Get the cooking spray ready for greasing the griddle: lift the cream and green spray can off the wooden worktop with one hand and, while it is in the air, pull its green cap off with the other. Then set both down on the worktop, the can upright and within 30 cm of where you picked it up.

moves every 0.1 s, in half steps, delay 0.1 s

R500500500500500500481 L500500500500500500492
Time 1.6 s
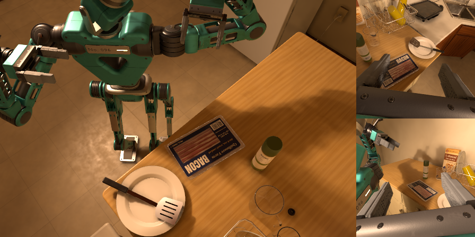C560 R413643376599507490492482402094e343711379 L511642395483549415402497518094e563674450

R509502496502502502500 L510500492498498500500
R521504490503506505500 L525498479498496500500
R538506484506510510500 L545496463496494499500
R554508478509514512500 L563498447492490498500
R566510472511516515500 L578506438488486499500
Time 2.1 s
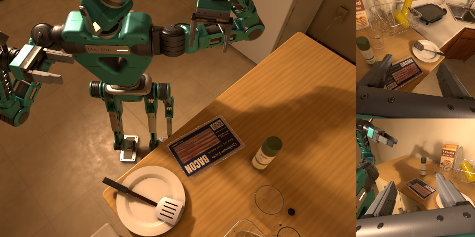C560 R419644374598513485487484402075e343708377 L518641388486548413401497515086e563676451

R575510468512518517500e526442459 L583514433488486499500
R579510467514520520500e539436454 L583526433488484497500
R582512465514522520500 L583540435486484497500
R580512465514522518500 L577552440486484497500
R579512467514520518500 L570562444486484497500
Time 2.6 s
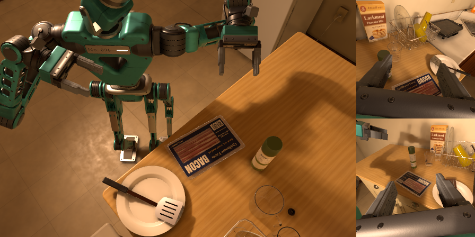C560 R440647365590532471471493404075e350692366 L540649370499538407400500501086e558686461

R579512467514520520500 L563572449486484499500e470540534
R579512467514522520500 L557580456488484499500
R579512467514522520500 L550586462490486498500
R579512467514520520500 L544592467490486498500e469532526
R579512469514520520500 L539596472490486498500e469538520
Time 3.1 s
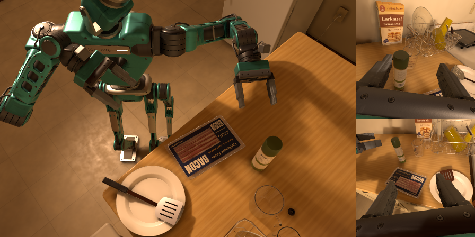C560 R462650355576552460454499411075e368674359 L556670357512528405401501487086e550695470

R579512469514522520500 L534600475490488498500e468542513
R574510472512520517500 L527598480490490500500e469542509
R565510476511516515500 L522592484492490500500e475532509
R550508481509512512500 L515576489494492499500e479528503
R536504488506510508500 L510556492496494499500
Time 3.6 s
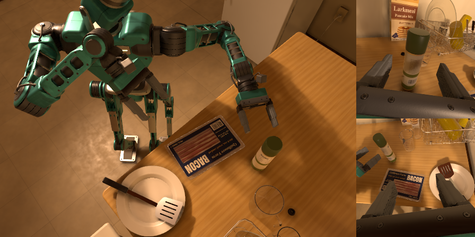C560 R481653347558568455439500421075e389660360 L564696351523519404403500477086e542705474

R522502493503506505500 L505532495
hold
hold
hold
L500502498
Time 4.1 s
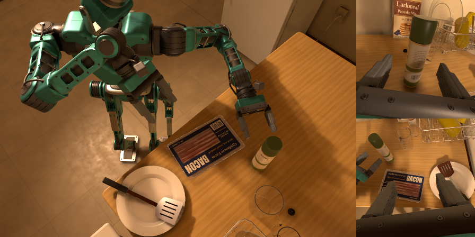C560 R485654346554571455436500423075e395657362 L565702350524517405403500475086e539710473

L503506486
L507512469
L510518449
L513524433
L516522428
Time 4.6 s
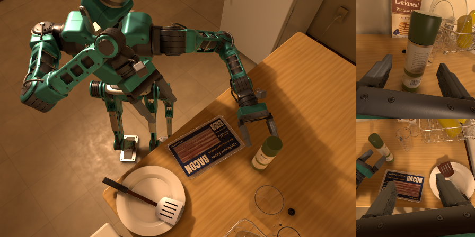C560 R485654346554571455436500423075e395657362 L566705342524518405403500475086e542713467

L516520432500500500460
L512514447500500500460
L510508463500500500460
L506504483500500500460
L501500496500500500460
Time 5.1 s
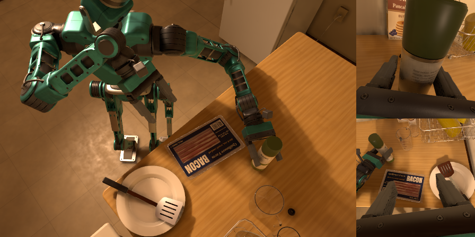C560 R485654346554571455436500423075e395657362 L570709327524517405403500475062e547717451

L500500500500500500460
L500500500500500500490
L500500500500500500490
L500500500500500500490
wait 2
L500482500
L498462500
L494436501500502500500
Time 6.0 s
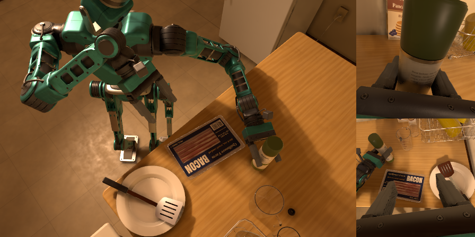C560 R485654346554571455436500423075e395657362 L570708327524517405403500475056e548717451

L484420500500506500500
L452430501500516500500
L423448503500526500500
L407472503498532500500e510476510
L399490504498534500500e506482510
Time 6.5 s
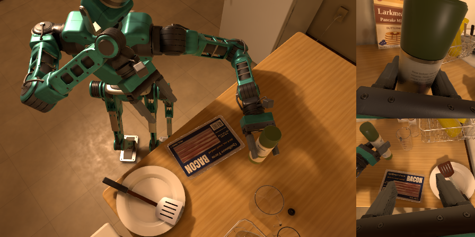C560 R485654346554571455436500423075e395657362 L560691328513518403401500487056e554707450

L396498505500536500500e508476508
L396500505500536500500e513470505
Re496494501 L396500507500536500500e515468497
L396500507500536500500e516468491
L398498507500536500500e517468481
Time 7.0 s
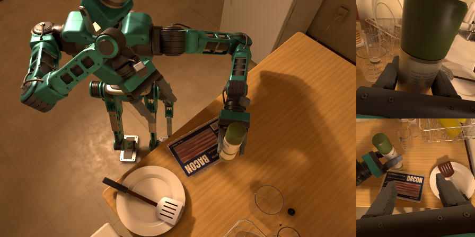C560 R485654346555571455437500423075e395656362 L532690329481517403402500520056e557700452

L398500507500536500500e518468475
L397500509500536500500e522456468
L399500510500536500500e523448460
L406498509500534500500e521452453
L416498510500530500500e517456453
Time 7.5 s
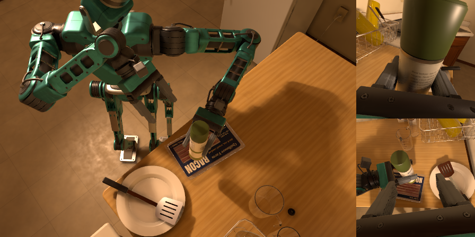C560 R485654346554571455436500423075e394656362 L504690332449517416414500551056e563689444

L437500508500522500500
L458500505500514500500
L479498503500508500500
hold
L500500500
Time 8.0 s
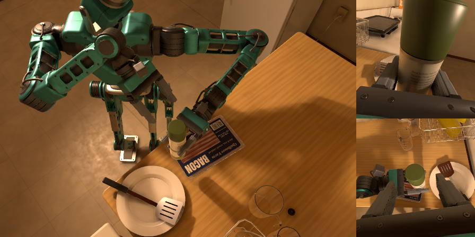C560 R485654346554571455436500423075e395656362 L488690333435517426425500566056e565682435

hold
R500502498
R507508495
R515518489
R525530481
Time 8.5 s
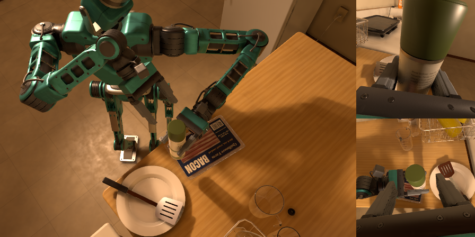C560 R486655345554571455436500423075e395656362 L488690333435517426425500566056e565682435

R532538477
R532540475
R530538476500500500460
R523530481500500500460
R517520488500500500460e506502501
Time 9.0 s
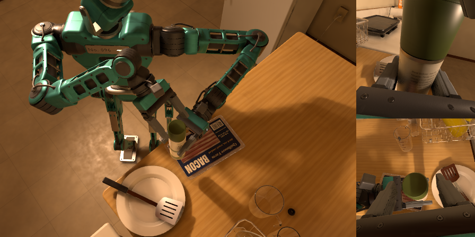C560 R494665338554571455436500423075e399661363 L488690333435517426425500566056e565682435

R507510495500500500460e502496500
R502502500500500498460e498498500
R498500500498500500460
R498498498498500500490
R498500500500500500490
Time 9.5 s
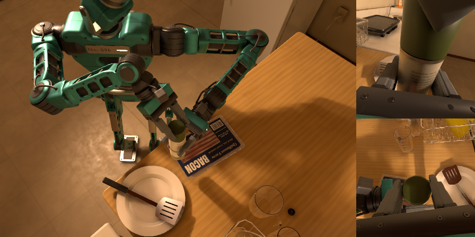C560 R496667337555571455437500423051e400661363 L488690333435518426425501566056e565682435

R498500498500500500490
hold
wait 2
R498492500
R498482500
R498472500e501474504
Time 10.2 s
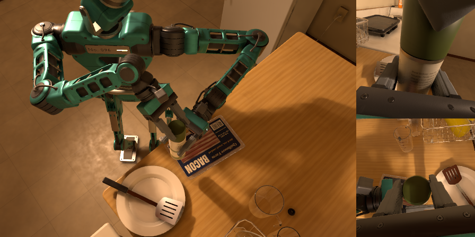C560 R496667337555571456437500423051e400661363 L488690333435518426425500566056e565682435

R498462500e496458507
R496454501e496454509
R500458502e506470510
R502462500e508474510
R502468500e506474510
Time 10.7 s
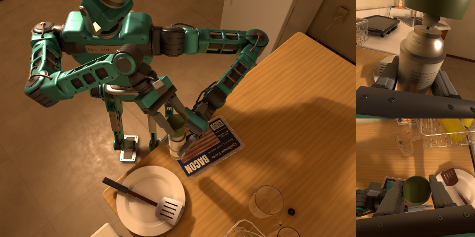C560 R495657337555571455437500423051e400652365 L488690333435517426425500566056e565682435

R500480500e501482506
hold
hold
hold
L519498498500494500500
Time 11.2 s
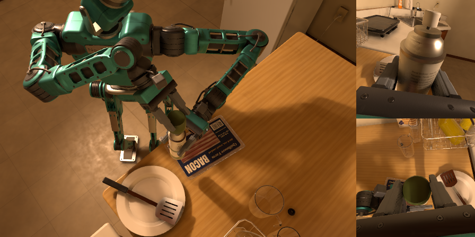C560 R496653337555571455437500423051e401649366 L488690333435517426425500566056e565682435

R498502500 L542498495500486500500
R496514501500502500500 L567500493500476500500
R489532502 L584498490500470500500e487524546
R483554504 L598498492500466500500e484530552
R476572505500502500500 L607500491500462500500e482530545
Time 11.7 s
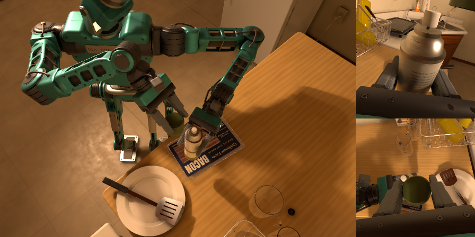C560 R494658337554571454436500423051e399651365 L504690332450518415414500551056e564686443

R472584504 L609502490500462500500e482532535
R470590504502502500500 L607498489500462500500e482538525
R470592504502504500500 L607498491500462500500e483536519
R470592505 L608498494500462500500e485534513
R470594505500502500500 L610498494500462500500e487536505
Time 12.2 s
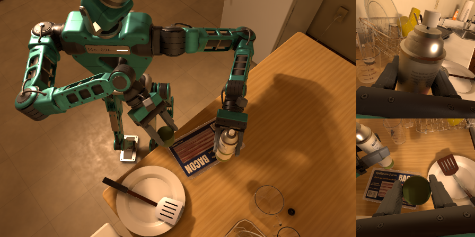C560 R486682339553570453434500425051e388664360 L534690329483518403401500517056e559695452

R470594504500502500500 L608500494500462500500e488534497
R472594504500502502500 L608502496500462500500e490532490
R476594505500502502500 L603508497500464500500e491532488
R485592503502502500500 L587536497500470498500e486538491
R489586502 L562564498500478498500
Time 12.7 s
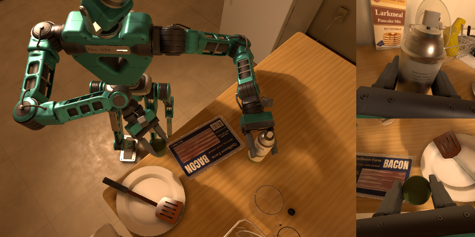C560 R479708340552571452433500426051e379679359 L563692327517518403402500483056e556703451

R494572501 L533572499500488500500
R498554500 L510562500
R500538500 L500546500
R500526500 L498530502
R500512500 L498514502
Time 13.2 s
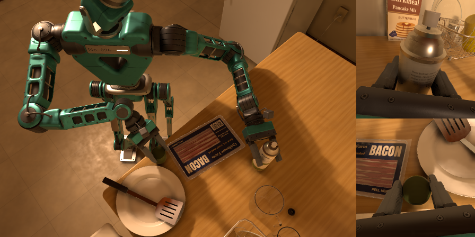C560 R478724340552571453432500426051e376690360 L570708327524518405403500475056e551712451

hold
R498504500500500500500
hold
hold
R500500500500500500500
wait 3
